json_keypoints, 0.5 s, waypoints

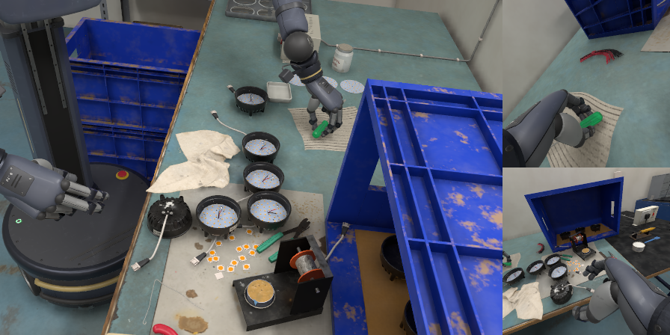R 574 -173 175, -13 69 -71, 98 19 0, 62, tips 15 8 125, 24 86 125, 6 85 125, -10 40 66, -21 39 60. L 572 463 25, 0 0 -100, -94 -34 0, 13, tips 15 -33 124, 25 -61 125, 5 -62 125, -10 -43 56, -22 -42 51. Camera 1139 -360 743, -52 53 -67, 65 75 9
{"right": {"points": [590.0, -256.3, 259.7, 533.5, -181.1, 174.6, 614.1, -165.3, 174.8], "thumb": [14.7, 8.3, 124.5], "index": [23.8, 85.6, 125.3], "middle": [6.4, 85.2, 125.4], "ring": [-9.7, 39.9, 66.5], "little": [-21.2, 39.2, 60.1]}, "left": {"points": [572.4, 462.5, 145.4, 556.9, 457.0, 25.4, 588.1, 468.2, 25.4], "thumb": [15.2, -33.2, 123.6], "index": [25.1, -61.0, 125.4], "middle": [5.3, -61.7, 125.3], "ring": [-10.3, -43.1, 55.5], "little": [-22.0, -41.9, 50.7]}}

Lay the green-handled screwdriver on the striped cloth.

{"right": {"points": [589.9, -256.3, 259.7, 533.7, -181.1, 174.6, 613.9, -165.3, 174.8], "thumb": [14.7, 8.3, 123.7], "index": [23.8, 85.8, 125.3], "middle": [6.4, 85.4, 125.4], "ring": [-9.7, 39.9, 66.6], "little": [-20.9, 38.4, 59.5]}, "left": {"points": [572.6, 462.4, 135.4, 563.2, 459.1, 15.4, 582.3, 466.0, 15.4], "thumb": [20.0, -65.4, 108.5], "index": [21.0, -42.4, 118.0], "middle": [5.3, -46.3, 117.6], "ring": [-10.6, -43.4, 55.3], "little": [-21.4, -41.2, 51.5]}}
